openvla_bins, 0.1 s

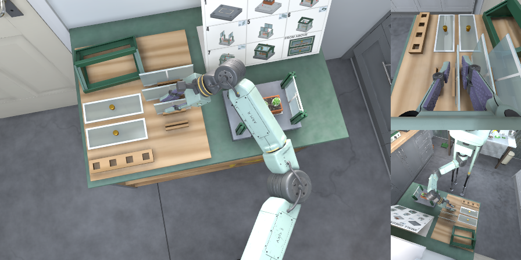R -83 -83 978, -72 28 63, -19 -96 22, 24. Base. Camera 1035, 1 -22 -98

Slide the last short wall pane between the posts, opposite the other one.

128 128 128 128 128 128 0 128 128 128
